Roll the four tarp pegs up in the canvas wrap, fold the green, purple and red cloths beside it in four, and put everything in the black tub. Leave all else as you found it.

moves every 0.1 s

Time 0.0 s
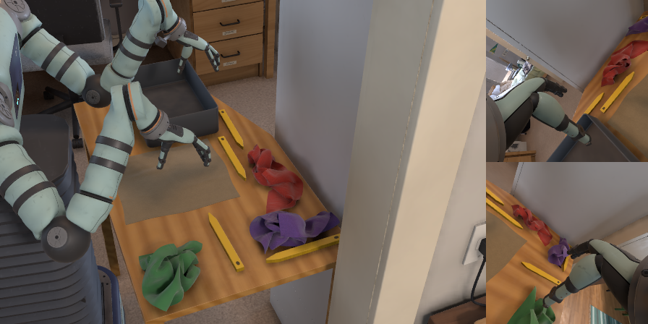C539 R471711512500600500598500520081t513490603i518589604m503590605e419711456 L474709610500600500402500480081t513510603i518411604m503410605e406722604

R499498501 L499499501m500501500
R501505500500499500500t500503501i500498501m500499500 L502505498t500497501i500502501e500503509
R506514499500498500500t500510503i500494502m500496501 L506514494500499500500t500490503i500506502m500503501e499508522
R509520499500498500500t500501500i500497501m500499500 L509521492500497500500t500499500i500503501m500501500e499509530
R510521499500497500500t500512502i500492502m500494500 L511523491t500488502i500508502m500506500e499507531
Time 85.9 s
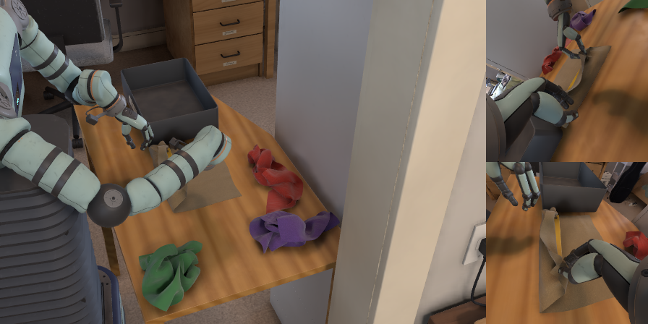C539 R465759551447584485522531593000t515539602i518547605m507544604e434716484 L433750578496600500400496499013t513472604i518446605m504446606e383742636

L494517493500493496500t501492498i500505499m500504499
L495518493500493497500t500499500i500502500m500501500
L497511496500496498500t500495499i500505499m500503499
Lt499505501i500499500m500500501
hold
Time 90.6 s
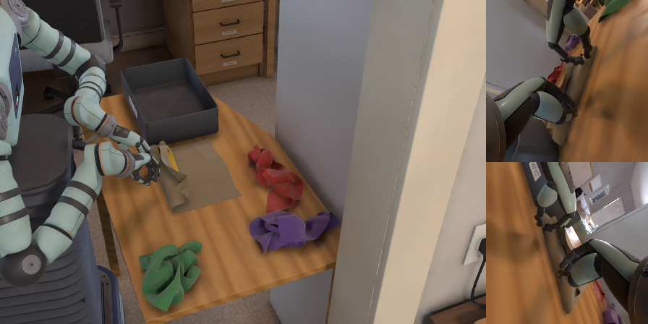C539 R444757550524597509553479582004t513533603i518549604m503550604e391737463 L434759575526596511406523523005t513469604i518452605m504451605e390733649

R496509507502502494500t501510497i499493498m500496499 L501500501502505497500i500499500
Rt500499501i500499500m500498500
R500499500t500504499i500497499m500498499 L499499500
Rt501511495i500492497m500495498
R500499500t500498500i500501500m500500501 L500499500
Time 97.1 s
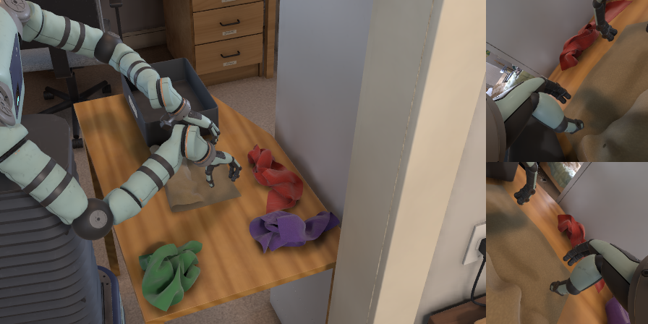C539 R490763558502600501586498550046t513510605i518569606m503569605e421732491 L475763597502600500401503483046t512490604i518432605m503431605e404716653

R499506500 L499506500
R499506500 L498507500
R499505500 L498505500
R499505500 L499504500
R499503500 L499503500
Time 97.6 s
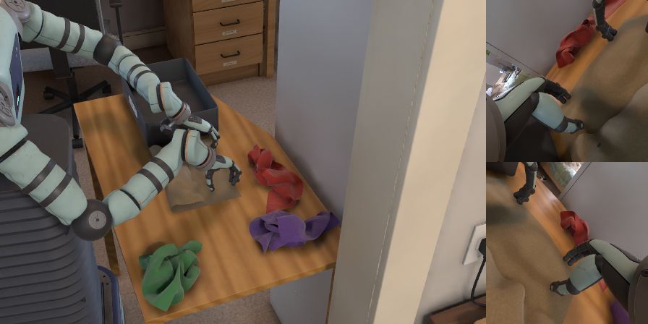C539 R490767558502600501586498550046t513510605i518569606m503569605e420733491 L475767597502600500401503483046t512490604i518432605m503431605e404718652

R499501500
R499500500
hold
Rt500501500i500498500m500498500 Lt500499500i500501500m500502500
Rt500505500i500497500 Lt501495500i500503500m500501500
Rt501509499i500495499m500497499 Lt500499500i500501500m500501500
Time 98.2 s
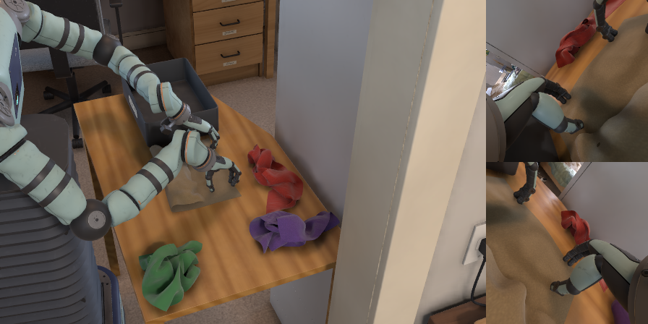C539 R490767558502600501586498550045t512511604i518568606m503568606e420733491 L475767597502600500401502483045t512489604i518432605m503432605e404718652

Rt501511499i500494499m500497499
Rt501510499i500495499m500496499 Lt500498500i500501500m500502500
R499499500t500496501i500502501m500500501 L499501500t501495500i500503500m500501500
Rt499493501i500503501m500501501 Lt500498500i500501500m500502500
Rt499491501 Lt501493500i500504500m500502500
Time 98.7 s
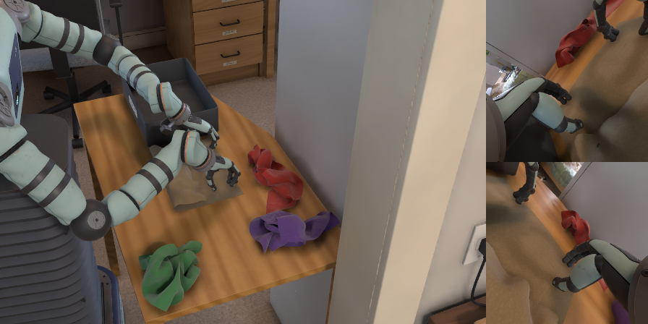C539 R490767558502600501586498550035t513517604i518564606m503565605e420733491 L475767597502600500401502483042t512489604i518435605m503434605e404718652

R499500500t499493500 Lt501498500i500502500m500501500
Rt500494500 Li500499500
hold
R500499500 L499499500500500500500
Rt500498500
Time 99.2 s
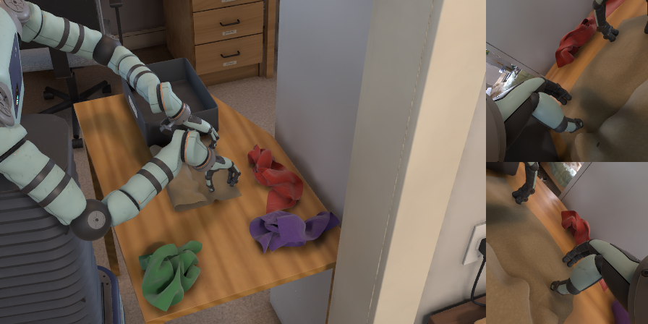C539 R490767558502600501586498550041t512511604i518565606m503565606e420733491 L475767597502600500401502483040t513487604i518435605m503435605e404718652

Lt500498500
hold
Rt500500501
Rt500501501
R498501499501500498500t500501500 L499501499500499498500
R498502498i500499500m500499500 L499502499t500498500i500501500
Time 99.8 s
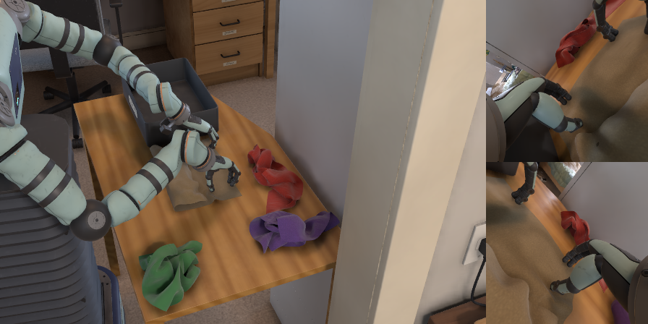C539 R490767558503600502586497550041t512511605i518565606m503565606e420733490 L475767597503600500402503483040t512487604i518435605m503435605e403718652

Rt501506499i500496499m500498499 L498502499t501493500i500505500m500502500
R499502498t501510499i500492499m500495499 Lt502488499i500508499m500504500
Rt501517497i500488498m500493499 L499502500t502482496i499512497m500507498
R500502499 L499502500t502484497i499510498m500506499
R499501499t501514497i500491498m500494499 L499501500t500505501i500496501m500500501
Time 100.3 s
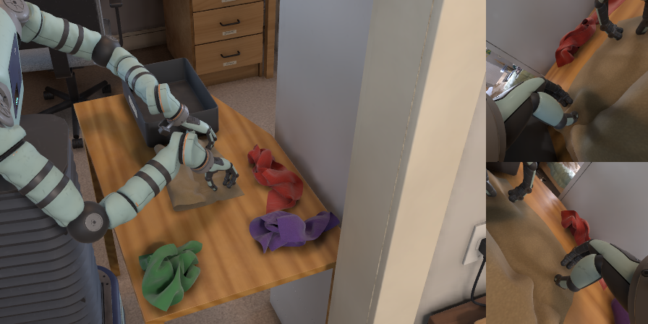C539 R489767557503600502586496550018t514526602i518553604m503559604e419734490 L474767597503600500402503482015t513471602i517447603m504441604e403719652

R498500499t499493502i500506501m500501501 L498500500t500508503i501495502
R497500499t499489503i500508502 L497500500t500503502i500499501m500500501
R497500499t499490503i500506502m500501501 L496501500t500496499i500506499m500502499
R497500499t499492502 L496501499t500493498i500508498m500504499
R498501499t499492502 Lt500498500i500504500
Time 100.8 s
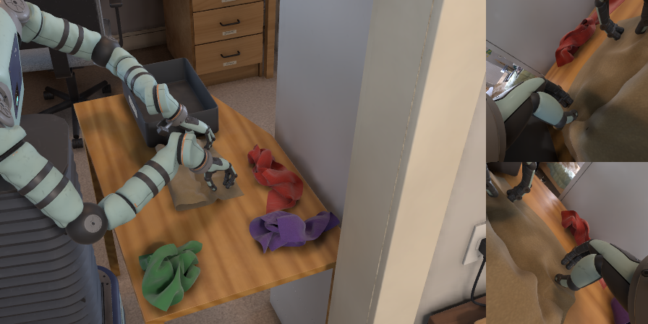C539 R488767557504600502586496550021t513525604i518558605m503558605e418734489 L473767597503600500402503482012t513470602i518448604m504442604e403719652

Rt499492502 Lt500502501i500500501m500501500
Rt500492502 Lm500500501
Rt500492501 Lt500504502m500500501
Rt500492501 Li500498500
Rt500492501
Rt500492501 L499501500m500501500
hold
Rt500491501i500501500m500501500 Lt499504501i500499501
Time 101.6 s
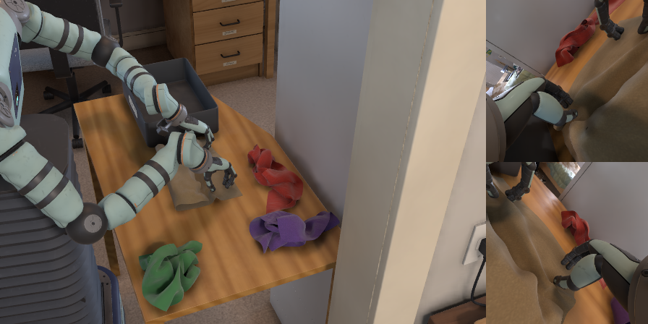C539 R488767557503600502586496550024t513521605i518558605m503558605e418734489 L473767597504600500402504483012t513470603i518447604m504444605e403719652

R498500499t500491501 L500499500t499507501i500497501m500499500
R498498500t500489500i500503500m500503500 L500497500t499510501i500495500m500497500
R499496500 L500495499t500511501i500493500m500495500
R498490500t500492499i500504500m500504500 L498490499i500496500m500497500
R494482500t500499500i500504500m500504500 L496483498t500508500i500493500m500494500
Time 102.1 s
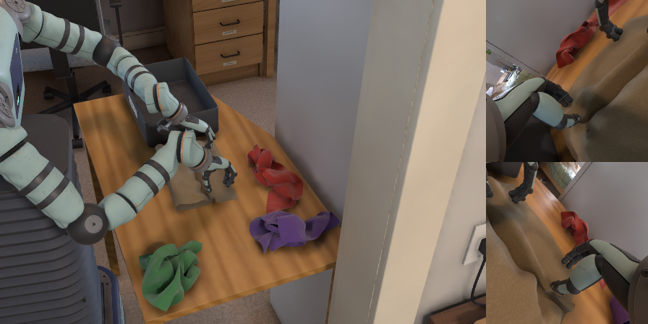C539 R488765557503600502586496550038t512510605i518561606m503561605e419734489 L473765596503600500402503482027t513480604i518441605m504440605e403719652

R491479500500500499500i500506500m500506500 L494479496t500504500i500496500m500496500
R488480499t500501500i500505500m500506500 L491479495t500508500i500493500m500493500
R486484499t500499500i500506500m500506500 L490483495501500499500t500503500i500497500m500497500
R485491499500499499500t500498500 L489491494501501499500t500506500i500494500m500494500
R484496498500499498500t500497500i500504500m500504500 L487497493501502498500i500497500m500497500
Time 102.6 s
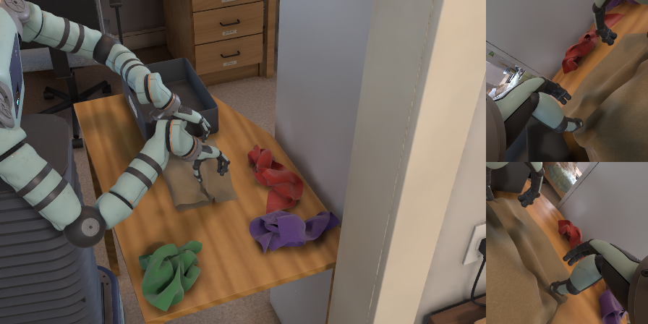C539 R482757557505600502586495550047t512509605i518569606m503569605e417735486 L469757594505600501402505483042t513488604i518433605m503433605e403718653

R482498497501499498500t500497500i500503500 L484498492501502498500t500506500i500495500m500495500e497503501
R480498497501498498500t500496500i500504500m500504500 L482498492501501498500t500503500i500497500e497503500
R479498497500498498500 L481498491501501498500t500505500i500495500m500495500
R479498497500499498500t500496500i500504500m500504500 L481499491501502498500
R480498497500499498500 L483499491501502498500t500505500i500496500m500496500
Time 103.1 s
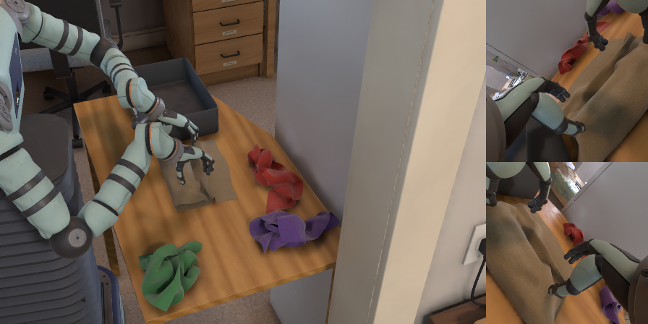C539 R471756555509600503585490552057t512505605i518574606m503574605e410738482 L460756589509600503401509486056t512495604i518426605m503426605e400721653

R482499497500498498500t500495500i500504500m500504500 L484499492501501498500i500497500m500497500
R484499498501498499500 L485498493501501498500t500504500i500496500m500496500
R487498498501498499500t500496500i500504500m500504500 L488498495501502498500t500504500i500496500m500496500
R491498499500499498500t500497500 L491499496501502498500t500504500i500496500m500496500
R494500499500499498500 L495500498
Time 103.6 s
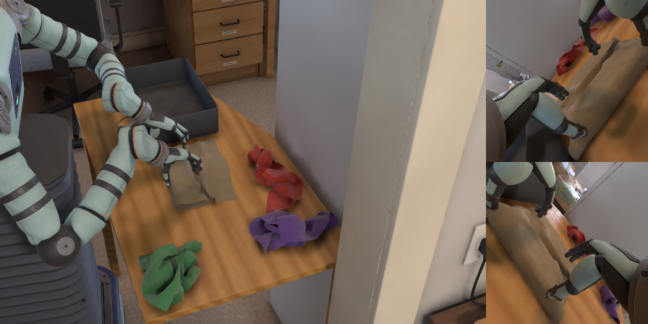C539 R464756554512599505583487555067t512499605i518579606m503579605e405739478 L453756586513599504401513489066t512500604i518421605m503421605e398724652

R497501500 L498501499
R499504500 L499503500
R499506500 L499506500e501498501
R499508500 L499509501e501499501
R499511500 L499510501e499501501
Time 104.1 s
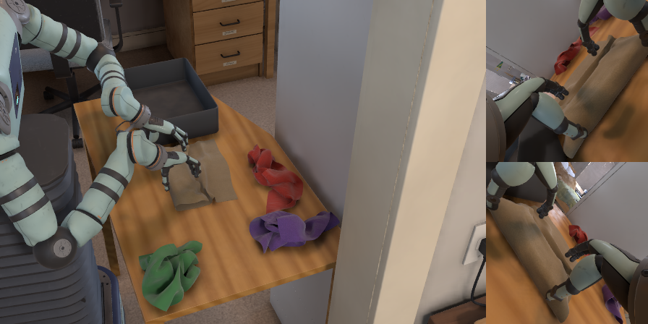C539 R464759554513599505582486555070t512498605i518580606m503580605e403740477 L453759586513599504401514490070t512502604i518420605m503420605e398725652

R499513501 L499512500e499502500
R499512501 L499513500
R499510500 L499510500
L499505500
R499500500
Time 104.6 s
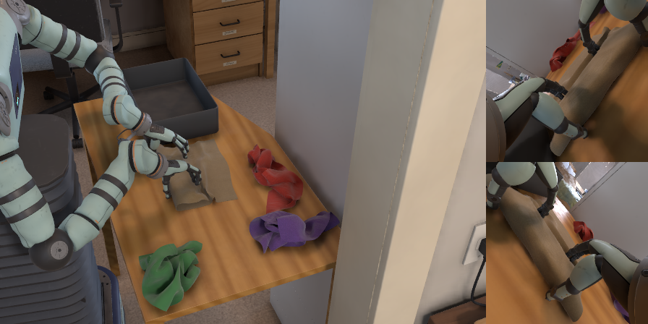C539 R464765554513599505582486555070t512498605i518580606m503580605e401741477 L453765586513599505401514490070t512502604i518419605m503420605e397726652

hold
Li500501500
hold
Rt500503500i500497500m500498500 Lt500498500i500502500m500501500
Ri500499500 Lt500494501i500504501m500503500
Rt500500499 Lt500498500i500502500m500501500
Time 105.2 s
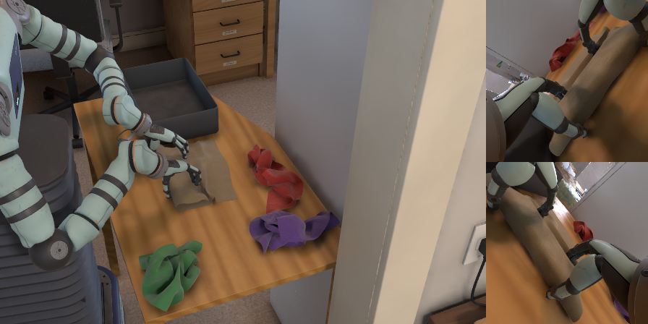C539 R464765554513599505582486555066t513500605i518579606m503579605e401741477 L453766586513599504401514490067t512500605i518420605m503421605e397726652

Rt500501500 Lt500495500i500504500m500502500
Rt500505500i500496500m500497500 Lt500492500i500506500m500503500
Rt500511501i500493500m500496500 Lt500501500i500501500m500501500
R499499500t500511500i500492500m500495500 Lt501500500i500501500m500501500
Rt500510500i500493500m500495500 Lt500496500i500504500m500502500
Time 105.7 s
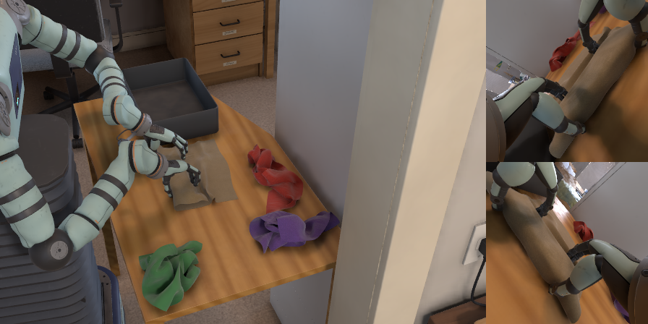C539 R464765554513599505582486555056t513506605i518575606m503575605e401741477 L453766586513599504401514490060t513496605i518424605m503423605e397726652

Ri500493500m500496500 Lt500490500i500507500m500504500
Rt500505500i500494500 L499499500t500490500
Rt500508500i500491500m500497500 Lt501489499i500507500m500504500
Rt500509500 Lt501489499
R499499501t500510499 Lt501489499i500508500m500503500
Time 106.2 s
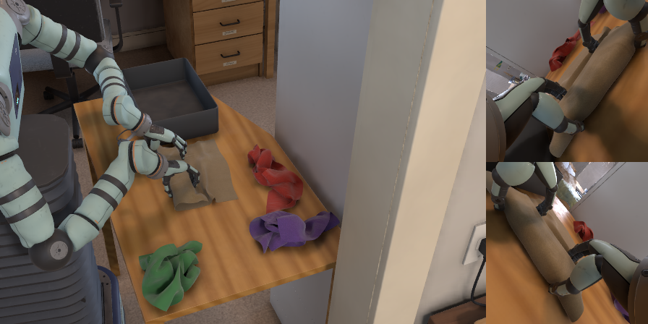C539 R464766554513599505582486555053t513507605i518575605m503571605e401741477 L453766586513599504401514490053t512492604i518426605m503428605e397726652

Ri500491500 Lt501488499i500509500m500503500
L499499500
R499499500t500511500i500490500m501497500
Li500510500
Rt500511499
Rm500497499
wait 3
R500497501498500505500m500496500 L500497501498500505500
R500495501496500511500 L501495501497500511500
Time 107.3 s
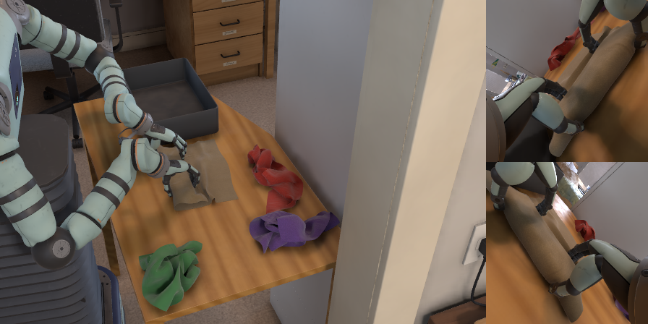C539 R464765554508600503583492555053t513507604i518574605m503570605e402741478 L453765586508600503401508489052t512493604i518427605m503429605e397726652

R501494501495499513500i500490500 L501494501496500513500
R501493501495499513500t500512500 L501494501495500513500
R501493501495500513500 L501494501495500513500e508490501
R500493501496500512500 L501494500495500513500e509489501
R500494501496500512500 L501493500495500512500
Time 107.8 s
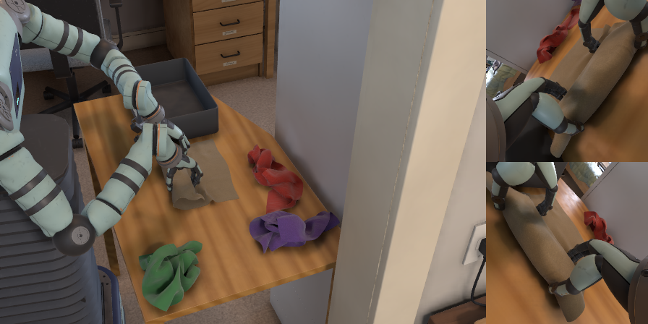C539 R464763554483598494582517555052t514507605i517574605m503570605e412737483 L453763586483598494402482490052t512493604i518427605m503429605e401721652

R501494501495499513500 L501494501495500512500
R501494501495499513500 L501494501496500513500
R501495500495500513500t500509498i500492499m500494499 L501495501496500513500t501491499i500507499m500506499
R501496500495500512500t499497500i500499500m500498500 L500495500495500512500t500493499i500506499m500507499
R500497501497500508500m500499500 L499496500497500508500t499505501i500499500m500504500
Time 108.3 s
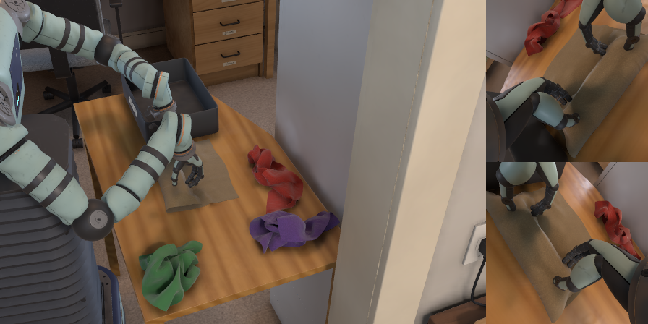C539 R464761554461591485575540553032t513518604i518563605m503564605e422731489 L453761586461591486409460492026t513477603i518440605m503436604e404717651

L499498500
hold
hold
L499498500
R500498500 Lt500502500i500499500m500499500
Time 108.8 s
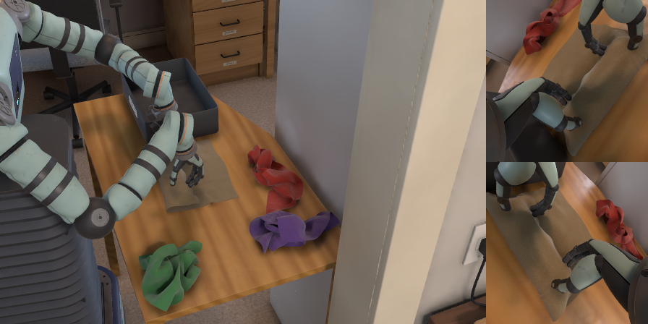C539 R464761554460590485574541553037t513514604i518564605m503564605e423731490 L453761586460591486409459492036t512485605i518436605m503436605e405717651

R503494501 L502494502
R507489502t500499500i500501500m500501500 L505490504i500498500m500498500
R509489503 L507489505
R510491503t500498500i500502500m500502500 L508492505t501502500i500498500
R510495502501500496500 L509495505501500496500
